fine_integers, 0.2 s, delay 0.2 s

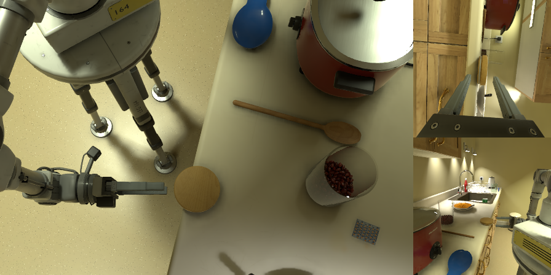R 428 -62 12, 53 85 0, 1 -1 100, 52. Camera 601 -49 972, -22 13 -97, 53 85 0
42843,-6216,1234,5577,18984,19125,5200

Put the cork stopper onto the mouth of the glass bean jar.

43928,-4690,1237,5493,18980,19070,5200
